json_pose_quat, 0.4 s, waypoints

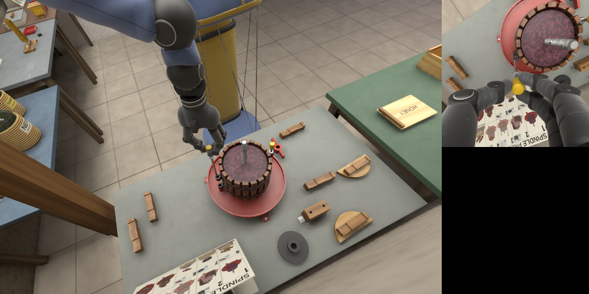R 714 -415 1107, 8 -3 -100, 61 79 3, 5, tips 0 -15 176, 15 14 178, -15 11 177. Base. Camera 1077 -493 1631, -54 18 -82, 47 88 -11
{"arm": {"position": [0.714, -0.415, 1.107], "rotation": [0.042, 0.323, 0.946, 0.000], "gripper": 0.005, "thumb": [0.000, -0.015, 0.176], "index": [0.015, 0.014, 0.178], "middle": [-0.015, 0.011, 0.177]}, "base": [0.000, 0.000, 0.000]}

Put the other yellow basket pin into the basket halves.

{"arm": {"position": [0.714, -0.414, 1.099], "rotation": [0.042, 0.323, 0.945, 0.002], "gripper": 0.000, "thumb": [0.000, 0.003, 0.167], "index": [0.015, -0.003, 0.170], "middle": [-0.015, -0.001, 0.172]}}
